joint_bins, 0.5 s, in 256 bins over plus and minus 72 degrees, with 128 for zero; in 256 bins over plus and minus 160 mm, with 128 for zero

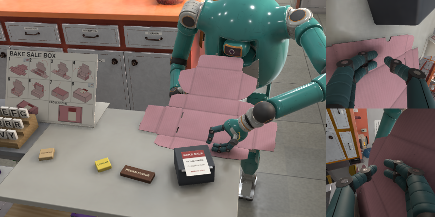R joints 5 20 -13 115 130 -65 -100, 285 -35 845, 11 91 41, -1 -41 91, 12, tips 0 -16 146, 12 14 147, -12 14 146. L joints 88 52 -68 80 112 -49 126, 593 31 787, 6 -69 -72, 5 -72 70, 12, tips 0 15 145, 12 -14 147, -12 -14 146. Torso joints 390. Base. Camera 1544 290 1600, -75 -36 -55, -40 91 -5

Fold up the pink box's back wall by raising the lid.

152 140 129 141 107 166 166 26 128 128 128 128 128 128 128 129 129 128 128 128 128 128 128 128 41 128 128 128 128 128 128 128 128 128 128 128 128 128
